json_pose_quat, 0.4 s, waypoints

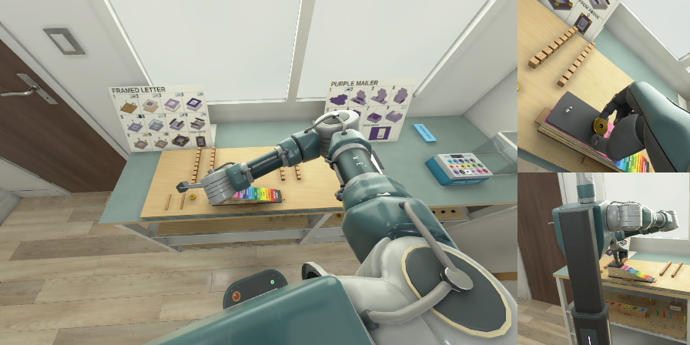R 458 -8 895, 0 0 -100, 96 -26 0, 14, tips 14 26 124, 16 66 125, 6 45 69, -10 42 62, -22 41 56. Base. Head -18 56. Camera 121 -25 1466, 53 -17 -83, -31 -95 0
{"arm": {"position": [0.458, -0.008, 0.895], "rotation": [0.000, -0.795, -0.607, -0.001], "gripper": 0.014, "thumb": [0.014, 0.026, 0.124], "index": [0.016, 0.066, 0.125], "middle": [0.006, 0.045, 0.069], "ring": [-0.010, 0.042, 0.062], "little": [-0.022, 0.041, 0.056]}, "base": [0.000, 0.000, 0.000], "head": [-0.319, 0.977]}

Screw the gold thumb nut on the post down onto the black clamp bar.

{"arm": {"gripper": 0.009, "thumb": [-0.002, 0.032, 0.123], "index": [0.031, 0.062, 0.125]}}
